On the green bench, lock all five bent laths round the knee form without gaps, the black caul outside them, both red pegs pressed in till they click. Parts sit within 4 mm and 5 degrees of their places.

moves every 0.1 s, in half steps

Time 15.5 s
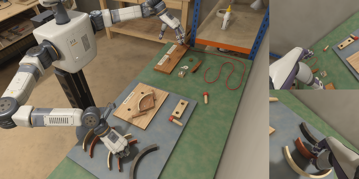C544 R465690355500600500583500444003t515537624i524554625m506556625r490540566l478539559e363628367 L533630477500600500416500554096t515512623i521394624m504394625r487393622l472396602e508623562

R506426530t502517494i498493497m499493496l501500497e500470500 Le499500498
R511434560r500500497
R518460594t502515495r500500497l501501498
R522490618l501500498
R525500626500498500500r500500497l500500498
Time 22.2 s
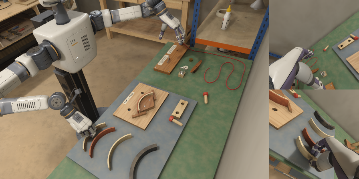C544 R423692382500600500585500448015t515532624i524563625m506562625r490540566l479539560e322627378 L533630477500600500416500554096t515512623i521394624m504394625r487393622l472396602e508623562

Rt500504500i500496500m500495500
Rt500504500i500496500m500495500
Rt500504500i500496500m500495500
Rt499504500i500496500m500495500
R500500500t499500500i500495500m500500499
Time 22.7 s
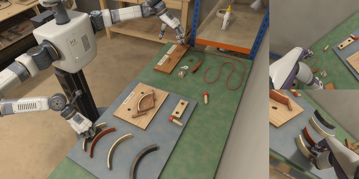C544 R423693382500600500585500448005t515536625i524557625m506555626r490540566l479539560e322627378 L533630477500600500416500554096t515512623i521394624m504394625r487393622l472396602e508623562

Ri500495500m500500499
R500490500t500502499i500498500m500498499
R500468500t501509498i499499499m500495499r500500499
R507442508t502516495i499497498m499492497r500500497l500500497
R518426519t502519494i498494497m499491496l501500497
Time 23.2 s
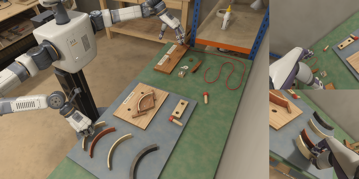C544 R423690382500600500585499448003t515537625i524555626m507555626r490540566l479539559e321626378 L533630477500600500416500554096t515512623i521394624m504394625r487393622l472396602e508623562

R540434540t501517494i498492497r500500497
R566462562501500502500r500500497l501501497e595480457
R585486578e634470448
R592498584i499492497r500500497e656470454
R590500584r500500497l500500498e660476470
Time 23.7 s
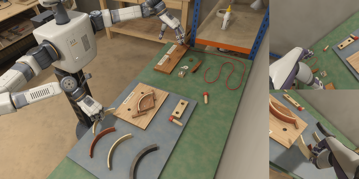C544 R439679396500600500585500448002t515538624i523555625m506554626r490540561l479540555e345621369 L533630477500600500416500554096t515512623i521394624m504394625r487393622l472396602e508623562

R590500589
R589498587r500501497l500500498
R591498586
R590500584500502500500
R588500585r499501499l500501499
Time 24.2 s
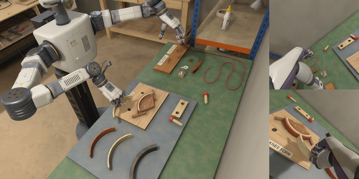C544 R461679417500600500585500447002t515538624i524555625m506555626r491541557l479540552e384618369 L533630477500600500416500554096t515512623i521394624m504394625r487393622l472396602e508623562

R584502580
R577506574
R560520558t501515494m499491495r500502499l500501499
R539540538
R521550520
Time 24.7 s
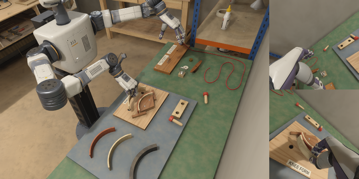C544 R477683433499600500585500447002t515538624i524555625m506554625r490543556l478542551e408620379 L533630477500600500416500554096t515512623i521394624m504394625r487393622l472396602e508623562

R507548506
R503532501
R500516500
hold
hold
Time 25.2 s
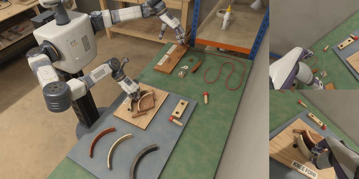C544 R478690434500600500585500447002t515538624i524555625m505554625r490543556l478542551e410624380 L533630477500600500416500554096t515512623i521394624m504394625r487393622l472396602e508623562

hold
R496496501492500486500t501512496i499495498m500494497
R493488503483500474500t500504499i500498499m500498499
R493484503478500466500t500499500i500501500m500501500
R500484500478500466500t500497500i500503500m500503500e515500509
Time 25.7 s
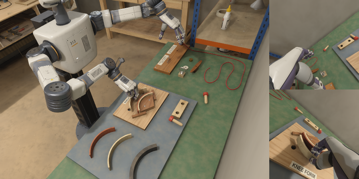C544 R478687434516598489583480448005t515536625i524556625m505555625r490543556l478542551e411625381 L533630477500600500416500554096t515512623i521394624m504394625r487393622l472396602e508623562

R514488492480500467500t500495500i500505500m500505500e515504509
R528492484484500472500t500483500i500517500m500518500r500498504l500498504e512504508
R542498475491500482500t500480499i500518500m500519500r500499503l500499503
R547498468t500486499i500514500m500514500r500498507l501498506
R541500473t500495499m501507500r500499504
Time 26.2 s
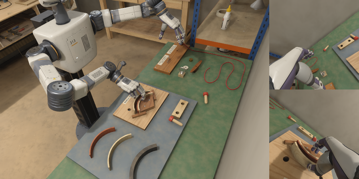C544 R487686429532593480579463451043t515517624i524575625m506575625r490541561l478540555e413625382 L533630477500600500416500554096t515512623i521394624m504394625r487393622l472396602e508623562

R526500483t500501500r500500504l500500503
Rr500500502l500500502
R504500499r500500502l500500502
Rr500500502l501499502
Rr500500502
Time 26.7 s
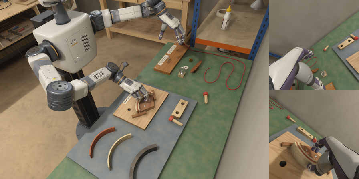C544 R489686428532593480579463451043t515517624i524575625m506575625r490541565l479539559e412625382 L533630477500600500416500554096t515512623i521394624m504394625r487393622l472396602e508623562

Rr500499501
R496486500501502504500t500500501i500495500m500496500r500499501
R487462499507502512500t500500501
R469450487511504517500t500499500i500495500m500496500
R446458462512504519500t500500499i500496500m500496500
R429478436511504517500t500502499i500499500m500499500
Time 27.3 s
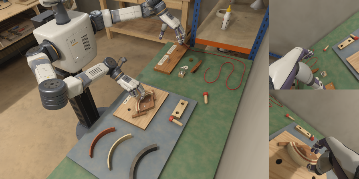C544 R483679425522596485580473447038t515517624i524570625m506571625r490540566l479539559e406619378 L533630477500600500416500554096t515512623i521394624m504394625r487393622l472396602e508623562

R421492422510502513500t500507499i500499500m500499500r500500499
R419502416509500511500t500505500i500499500m500498500r499500500
R419504416506502510500t500505500
R421504417506502510500t500503500r500500501
R421504417506502510500t500501500m500501500
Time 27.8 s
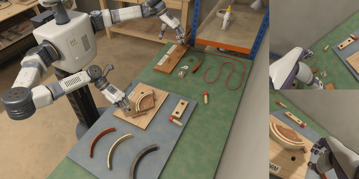C544 R464678406513599491582485444030t515523624i524568625m506568625r490540566l479539559e377618368 L533630477500600500416500554096t515512623i521394624m504394625r487393622l472396602e508623562

R418506414506502510500t500505499i500497499m500498499r500500499
R418506414506502510500t500502500i500499500m500499500r500500499e365506503
R421504417506502510500t500503500i500498500m500498500e375508511
R427504421506502509500t501508498i499496499m500496499r500501498l500501498e389512519
R432504428506502509500t500501500i500499500m500499500r500500501l500501500
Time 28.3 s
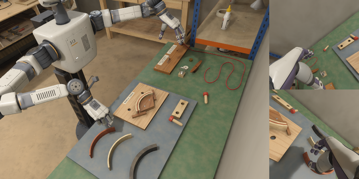C544 R444680386504600497582495443023t515528623i524565625m506566624r490540565l479539559e346620369 L532630477500600500416500554096t515512623i521394624m504394625r487393622l472396602e508623562

R440506436505500507500t500498501i500502501m500501501r500500501l500500501
R455514451505500507500
R469528467i500502500
R484532483m500501500
hold
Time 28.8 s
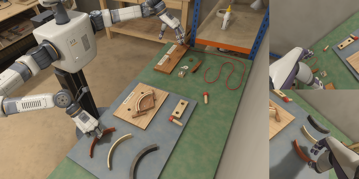C544 R434684375500600500582500442026t515526624i524567625m506567625r490540566l479539560e332623373 L532630477500600500416500554096t515512623i521394624m504394625r487393622l472396602e508623562

hold
hold
R500520500t500506500i500496500m500495500
R500540500
R500548500i500496500m500495500
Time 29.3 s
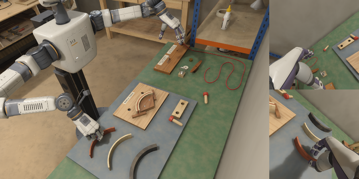C544 R434688375500600500582500442019t515530625i524564625m506564625r490540566l479539560e333624373 L533630477500600500416500554096t515512623i521394624m504394625r487393622l472396602e508623562

R503538501t500505500i500496500m500495500
R501522502t500504500i500496500m500495500
R500508500t500504500i500496500m500495500
Rt500505500i500496500m500495500
Rt499505500i500496500m500495500
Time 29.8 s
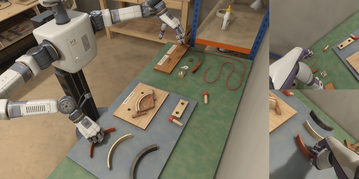C544 R434693375500600500582500442006t516536625i524558625m506556626r490540566l479539560e334625372 L533630477500600500416500554096t515512623i521394624m504394625r487393622l472396602e508623562

R500500500t499505500i500496500m500495500
Rt500500499i500495500m500500499
Rt500500499i500497500m500500499
R500490500t501509497i499498499m499496498r500500499l500500499
R500468500t501517495i499497498m499492497r500500497l501500497
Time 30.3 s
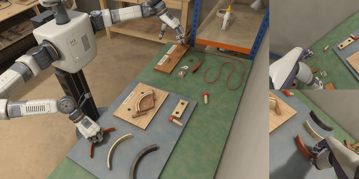C544 R434692375500600500582500442003t515537624i524555626m506555625r490540566l478539559e334625372 L533630477500600500416500554096t515512623i521394624m504394625r487393622l472396602e508623562

R505444507t502520493i498495497m499491496
R513426521t501518494i498492497r500500497
R531434544m500490496r500500497l501500497
R552460570501498502500t501516495e575470476
R568486589r500500497e609466471
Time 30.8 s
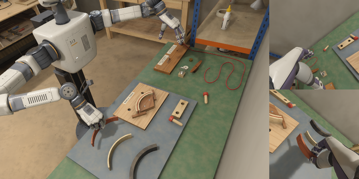C544 R439680383500600500582500442001t516539625i523556625m507555626r490540561l479539555e340621371 L532630477500600500416500554096t515512623i521394624m504394625r487393622l472396602e508623562

R575498599501496502500t501516494i499492497r500500497l500500498e628464476
R573500602
R571500601
R570498599499498498500m498491495r500501498l500501498
R570500599499496498500
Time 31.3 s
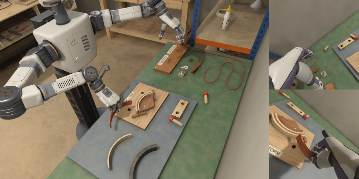C544 R458679409500600500583500444001t516539625i524556625m507555626r490540558l479540552e372615368 L533630477500600500416500554096t515512623i521394624m504394625r487393622l472396602e508623562

R572500598
R570500599500496500500r499501499l500501499e635486540
R567502592
R560508584
R546522566t500516494r500502499l500501500
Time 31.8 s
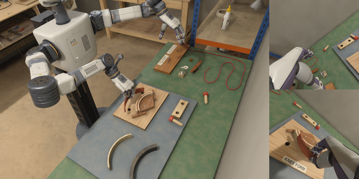C544 R474680431500600499584500446001t516539625i524556625m506554626r490541557l478541551e403613377 L533630477500600500416500554096t515512623i521394624m504394625r487393622l472396602e508623562

R531538544502498499500
R516548519
R505548507
R500534500
hold
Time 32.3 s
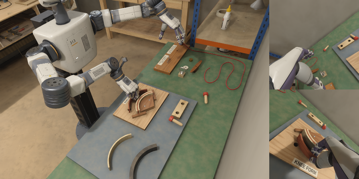C544 R477689435500600500585500447001t515539625i524556625m506554626r490543556l478542551e411619381 L533630477500600500416500554096t515512623i521394624m504394625r487393622l472396602e508623562

hold
R500500500
hold
R500500500497500499500t500513496i499495498m500493497
R496494501491500489500t500504499i500498499m500498499
R493488505484500476500t500499500i500501500m500501500
R493484505478500468500t500497500i500503500m500503500
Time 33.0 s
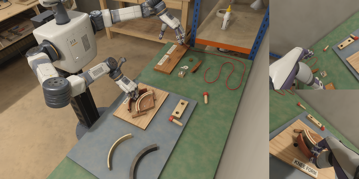C544 R477689435507600495584491447004t515537625i524556625m506555626r490543556l478542551e412619381 L533630477500600500416500554096t515512623i521394624m504394625r487393622l472396602e508623562

R500484500477500464500t500495500i500505500m500505500
R513488490480500467500t500483499i500517500m500517499r500498503l501498502
R529494482484500472500t500480499i500518500m500519500r500498506l500499503
R543498474491500482500t500486499i500513500m500514500r500499504l501498506
R548500470494502491500m500506500r500500503
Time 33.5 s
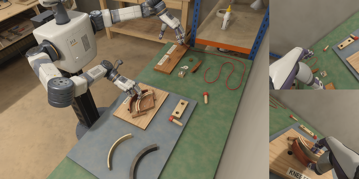C544 R482686432531593481579463451041t515518624i524575625m506574626r490541561l478540554e414621383 L533630477500600500416500554096t515512623i521394624m504394625r487393622l472396602e508623562

R539498474r500500502l500500502
R526498483t500501500l500500502
Rr500500502
Rr500500502l501499503
Rr500500502
